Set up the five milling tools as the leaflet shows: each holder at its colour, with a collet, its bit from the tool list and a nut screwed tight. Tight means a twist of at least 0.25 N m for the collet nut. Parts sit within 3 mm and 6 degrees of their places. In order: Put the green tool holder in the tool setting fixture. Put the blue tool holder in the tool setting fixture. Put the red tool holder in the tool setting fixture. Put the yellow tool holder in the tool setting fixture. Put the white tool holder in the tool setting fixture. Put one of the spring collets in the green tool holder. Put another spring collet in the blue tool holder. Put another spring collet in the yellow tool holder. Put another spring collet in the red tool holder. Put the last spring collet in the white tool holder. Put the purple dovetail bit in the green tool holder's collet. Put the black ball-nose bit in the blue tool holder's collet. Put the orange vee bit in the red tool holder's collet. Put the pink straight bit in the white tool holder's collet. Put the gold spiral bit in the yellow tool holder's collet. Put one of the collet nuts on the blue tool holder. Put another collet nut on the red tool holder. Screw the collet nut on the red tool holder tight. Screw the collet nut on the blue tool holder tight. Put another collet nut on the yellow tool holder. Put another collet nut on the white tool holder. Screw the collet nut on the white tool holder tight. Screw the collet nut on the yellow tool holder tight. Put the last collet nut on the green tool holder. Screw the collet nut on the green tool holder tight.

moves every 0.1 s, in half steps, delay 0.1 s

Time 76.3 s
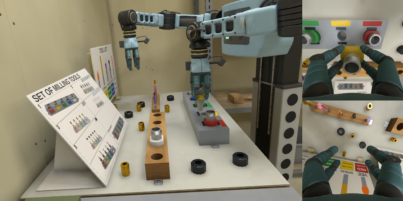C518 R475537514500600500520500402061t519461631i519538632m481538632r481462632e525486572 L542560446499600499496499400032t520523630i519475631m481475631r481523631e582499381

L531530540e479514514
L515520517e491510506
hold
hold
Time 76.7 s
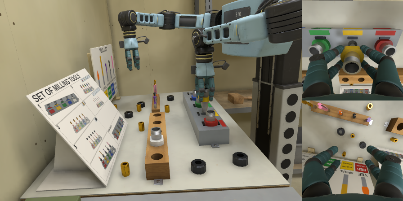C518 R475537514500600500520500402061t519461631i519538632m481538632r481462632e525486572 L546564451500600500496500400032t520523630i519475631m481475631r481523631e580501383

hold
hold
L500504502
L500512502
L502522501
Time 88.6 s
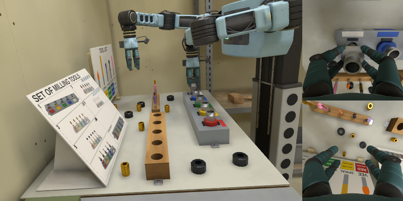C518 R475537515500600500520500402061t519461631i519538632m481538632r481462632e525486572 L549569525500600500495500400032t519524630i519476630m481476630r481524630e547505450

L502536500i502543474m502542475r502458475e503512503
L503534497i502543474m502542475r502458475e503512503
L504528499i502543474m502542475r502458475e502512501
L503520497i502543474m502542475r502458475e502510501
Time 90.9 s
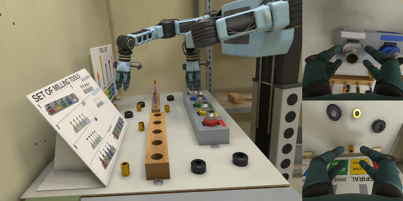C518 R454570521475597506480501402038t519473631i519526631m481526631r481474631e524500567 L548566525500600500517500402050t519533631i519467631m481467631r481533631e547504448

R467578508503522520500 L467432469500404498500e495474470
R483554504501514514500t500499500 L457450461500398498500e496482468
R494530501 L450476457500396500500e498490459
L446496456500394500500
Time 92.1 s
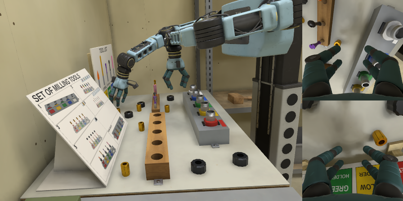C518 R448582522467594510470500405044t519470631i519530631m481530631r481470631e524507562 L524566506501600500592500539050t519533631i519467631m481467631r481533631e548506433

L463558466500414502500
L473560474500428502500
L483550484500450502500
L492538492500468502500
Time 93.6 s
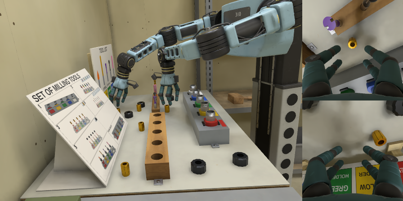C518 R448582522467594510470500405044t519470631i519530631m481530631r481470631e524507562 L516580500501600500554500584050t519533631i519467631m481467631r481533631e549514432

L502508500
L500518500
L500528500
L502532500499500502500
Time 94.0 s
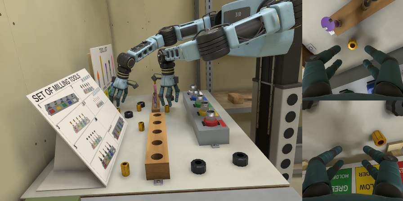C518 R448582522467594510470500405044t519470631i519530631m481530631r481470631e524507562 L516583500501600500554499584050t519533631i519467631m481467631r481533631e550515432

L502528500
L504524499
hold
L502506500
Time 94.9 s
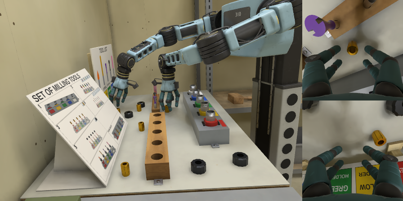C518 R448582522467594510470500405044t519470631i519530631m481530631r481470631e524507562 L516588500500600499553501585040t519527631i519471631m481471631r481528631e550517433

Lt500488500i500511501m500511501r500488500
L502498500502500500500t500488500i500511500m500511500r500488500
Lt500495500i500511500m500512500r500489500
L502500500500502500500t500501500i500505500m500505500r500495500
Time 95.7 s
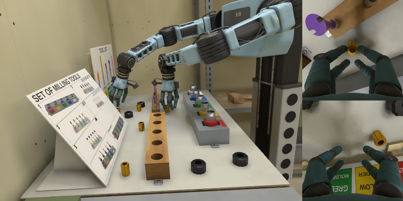C518 R448582522467594510470500405044t519470631i519530631m481530631r481470631e524507562 L516587500500600500553500585019t519516631i519481631m481489630r481510630e550516433

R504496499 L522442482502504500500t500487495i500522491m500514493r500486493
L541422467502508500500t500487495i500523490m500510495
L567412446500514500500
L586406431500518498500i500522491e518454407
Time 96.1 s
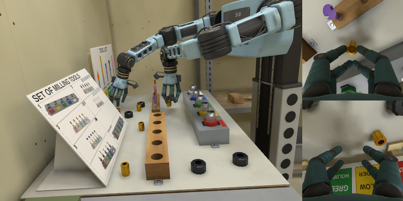C518 R448582522467594510470500405044t519470631i519530631m481530631r481470631e524506562 L523573494499600501558500581018t519515631i519481631m481494627r481505627e550511424

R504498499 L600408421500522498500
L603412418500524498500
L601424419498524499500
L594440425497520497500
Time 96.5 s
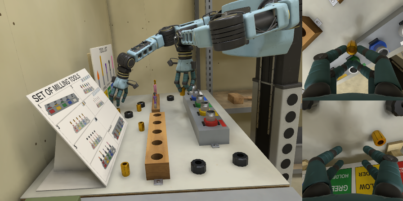C518 R449582522467594510470500405044t519470631i519530631m481530631r481470631e524506562 L540559480498600501569500573018t519515631i519481631m481494627r481505627e556504407

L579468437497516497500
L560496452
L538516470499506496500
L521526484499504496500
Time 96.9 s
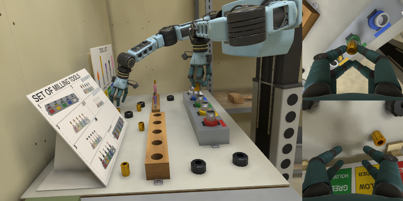C518 R449582522467594510470500405044t519470631i519530631m481530631r481470631e524506562 L549558472500600501573500569018t519515631i519481631m481494627r481505627e563503397

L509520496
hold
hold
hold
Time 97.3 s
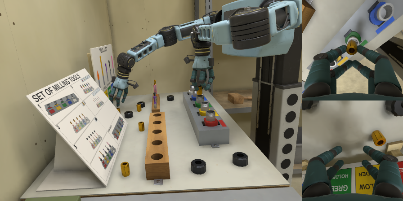C518 R449582522467594510470500405044t519470631i519530631m481530631r481470631e524506562 L550560472501600500573499568018t519515631i519481631m481494627r481505627e563504397

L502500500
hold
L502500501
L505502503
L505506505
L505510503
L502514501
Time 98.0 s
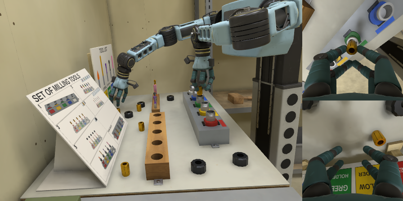C518 R449582522467594510470500405044t519470631i519530631m481530631r481470631e524506562 L550561472501600500573499568018t519515631i519481631m481494627r481505627e563505397

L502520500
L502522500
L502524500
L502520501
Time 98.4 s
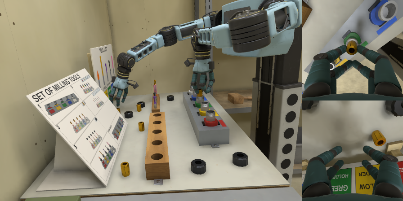C518 R449582522467594510470500405044t519470631i519530631m481530631r481470631e524506562 L550565472501600500573499568018t519515631i519481631m481494627r481505627e564507397

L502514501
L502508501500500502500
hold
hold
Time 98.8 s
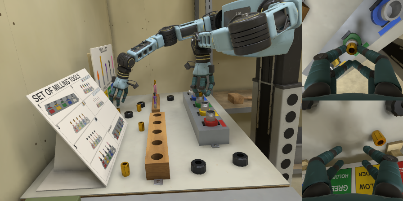C518 R449582522467594510470500405044t519470631i519530631m481530631r481470631e524506562 L550567472501600500573499568018t519515631i519481631m481494627r481505627e564508397

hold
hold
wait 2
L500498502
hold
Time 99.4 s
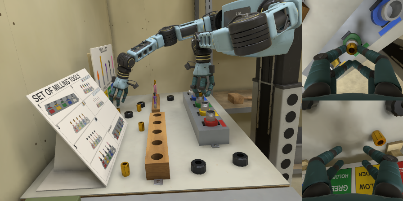C518 R449582522467594510470500405044t519470631i519530631m481530631r481470631e524506562 L550567472500600500573499568018t519515631i519481631m481494627r481505627e564508397

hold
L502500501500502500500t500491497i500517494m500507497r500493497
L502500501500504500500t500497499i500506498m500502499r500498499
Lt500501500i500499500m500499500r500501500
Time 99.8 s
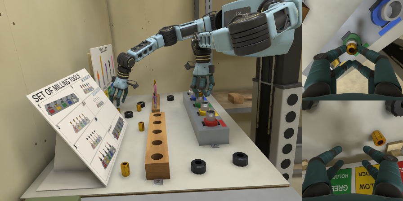C518 R449582522467594510470500405044t519470631i519530631m481530631r481470631e524506562 L550567472500600500574499567019t519516631i519481631m481493628r481506628e564508397

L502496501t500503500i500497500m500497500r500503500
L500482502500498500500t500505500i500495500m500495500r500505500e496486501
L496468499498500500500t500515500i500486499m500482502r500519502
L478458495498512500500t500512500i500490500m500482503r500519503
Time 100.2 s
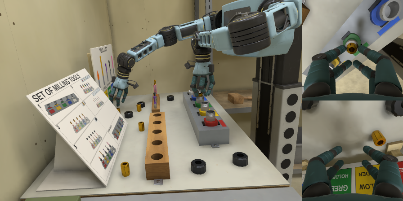C518 R449582522467594510470500405044t519470631i519530631m481530631r481470631e524506562 L550565473500600500574500567032t519523631i519475631m481487628r481512628e563506397

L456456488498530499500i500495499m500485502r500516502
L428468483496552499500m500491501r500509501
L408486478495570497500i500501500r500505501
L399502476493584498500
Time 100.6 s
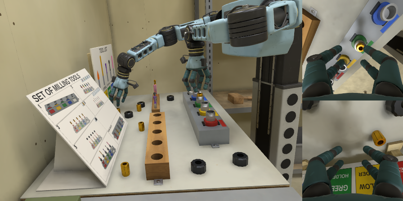C518 R449582522467594510470500405044t519470631i519530631m481530631r481470631e524506562 L539559470501600498589500546045t519530631i519470631m481472631r481528631e562502398

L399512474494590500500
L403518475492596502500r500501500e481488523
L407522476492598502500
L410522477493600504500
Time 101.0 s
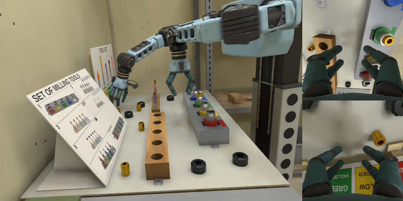C518 R449582522467594510470500405044t519470631i519530631m481530631r481470631e524506562 L519563465500600493599499484045t519531631i519470631m481471631r481530631e558501402

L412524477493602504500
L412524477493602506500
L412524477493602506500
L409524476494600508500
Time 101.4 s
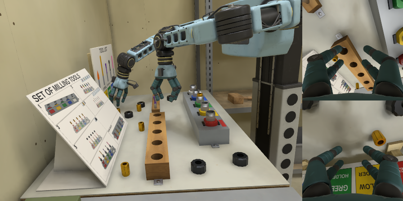C518 R449582522467594510470500405044t519470631i519530631m481530631r481470631e524506562 L503567462493599492572499431045t519531631i519470631m481471631r481530631e556501407

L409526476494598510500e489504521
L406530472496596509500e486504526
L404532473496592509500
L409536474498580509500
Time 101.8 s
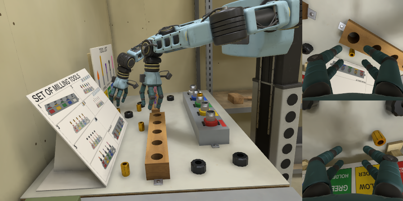C518 R449582522467594510470500405044t519470631i519530631m481530631r481470631e524507562 L489571458487599496530500405045t519531631i519470631m481471631r481530631e553502411

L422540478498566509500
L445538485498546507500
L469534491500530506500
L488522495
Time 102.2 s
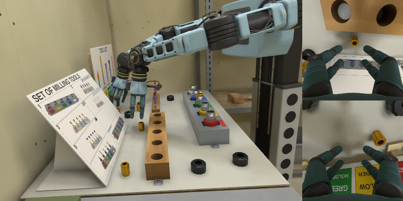C518 R448582522467594510470500405044t519470631i519530631m481530631r481470631e524506562 L477578455484599500498500400045t519531631i519470631m481471631r481530631e551506417

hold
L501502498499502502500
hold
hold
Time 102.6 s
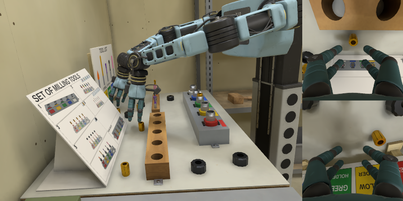C518 R449582522467594510470500405044t519470631i519530631m481530631r481470631e524506562 L477579455482598500495499400045t519531631i519470631m481471631r481530631e552507417

hold
R503484495500492500500
R501470487500482500500
R497460462500462500500
R493462438500444500500
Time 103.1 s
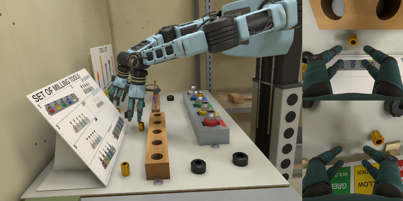C518 R448579521467594508476500403044t519470631i519530631m481530631r481470631e524505563 L477579455482598500495499400045t519531631i519470631m481471631r481530631e552507417

R493476421500436500500
R493494423500438500500
R496512443500454500500
R498520468500470500500
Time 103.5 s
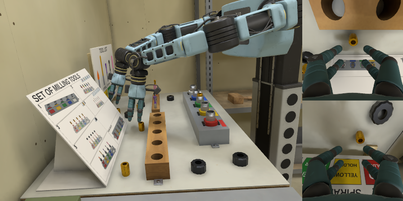C518 R446576507467594495515500401044t519470631i519530631m481530631r481470631e524506555 L477579455482598500495499400045t519531631i519470631m481471631r481530631e552507417

R502518485500484500500
hold
hold
hold
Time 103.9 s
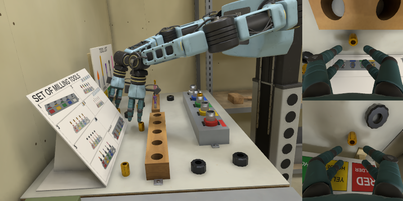C518 R446579505467594493522500402044t519470631i519530631m481530631r481470631e524508553 L477579455482598500495499400045t519531631i519470631m481471631r481530631e552507417

hold
hold
R503498503
hold
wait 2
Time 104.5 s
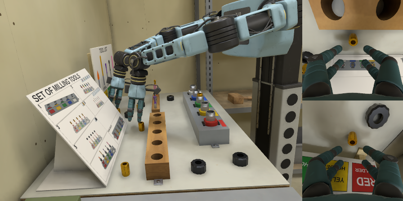C518 R446579505467594493522500402044t519470631i519530631m481530631r481470631e524508553 L477579455482598500495499400045t519531631i519470631m481471631r481530631e552507417

R504506501 L504508499
R504516501 L506516499502498500500
R504526501500500502500e504510484 L508528498
R504532501 L506532499
R502528501 L506532499
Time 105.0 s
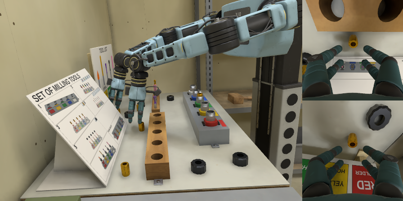C518 R446582505467594493522500402044t519470631i519530631m481530631r481470631e525509552 L477583455482598501496500400045t519531631i519470631m481471631r481530631e552509418

R504524501 L504524501
L504514501
L502506501
hold
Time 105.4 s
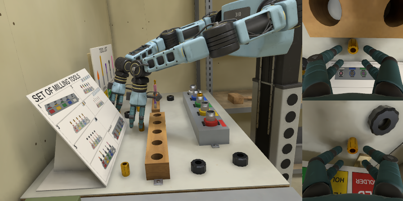C518 R446586505467594493522500402044t519470631i519530631m481530631r481470631e525511550 L477587455482598501496500400045t519531631i519470631m481471631r481530631e552511419

hold
hold
R502498501498498500500t500512500i500488500m500488500r500512500 Lt500488500i500512500m500511500r500488500
hold
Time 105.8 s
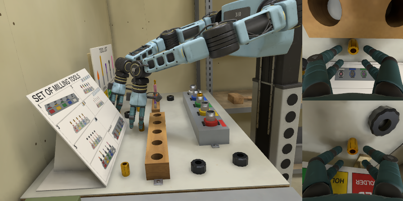C518 R446586505467594493522500402039t519473631i519528631m481528631r481472631e525511550 L477587455482598501496500400040t519528631i519472631m481473631r481528631e552511419

Rt500512500i500487500m500487500r500513500 Lt500488500i500512500m500511500r500488500
R504498501500502500500t500503499i500496499m500497499r500503499 L502498500500502498500t500492500i500508500m500508500r500492500
Rt500504499i500493498m500493498r500507498 Lt500496499i500506498m500505499r500494498
Rt500509497i500486495m500487495r500513495 L504498499t500493497i500513495m500510496r500489495
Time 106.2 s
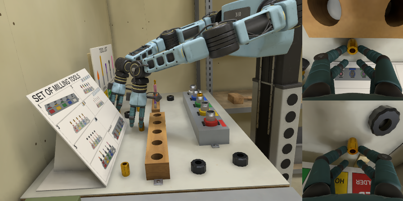C518 R446586505467594492522500402021t519482631i519519631m481517631r481483631e525511551 L477587455483599501495500400020t519517631i519481632m481484631r481515631e552511419

Rt500513495i500480492m500482492r500518492 Lt500488495i500520491m500516493r500484492
R504494501m500486494r500514494 L504496499
R504480501t500513495i500480492m500491496r500509496 L502486500t500487495i500520492m500510496r500490496
R507462502 L504470499
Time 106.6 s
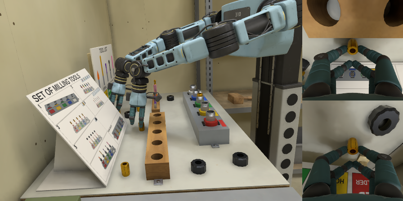C518 R446585505467594493521500402018t519484630i519518631m481506627r481494627e525511551 L477586454483599501495500400018t519517631i519483631m481494627r481506626e552511419

R521432501 L506442500500502502500
R543406499 L511416501500506500500
R578396497e493434586 L523394500500512500500e508448465
R613402496e502432588 L539382500500518500500e511440454
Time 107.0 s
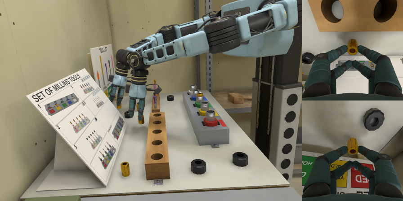C518 R454570504466594492521500402018t519484630i519517631m481506627r481494627e524503562 L479572455483598502491500400018t519517630i519483631m481493627r481505627e553505414

R641420495 L561388497500522500500
R657438493 L581400496500524498500
R665454493 L602422495500526498500
R667466493e514478546 L617444497500528498500
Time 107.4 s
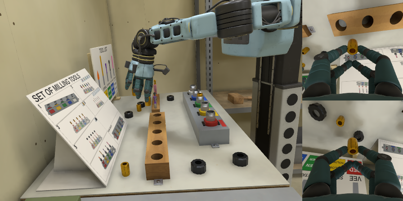C518 R477560503465593492521500402018t519484630i519518631m481506627r481494627e526494577 L491557454482598503479500402018t519517630i519483631m481493627r481505627e558496402

R669476492e512480532 L629468496501530498500
R671480492e506482517 L635484497501532498500e565492432
R671484492e502488501 L639496496501530496500e562498437
R671484492e496490491 L639500496499528496500e562494445
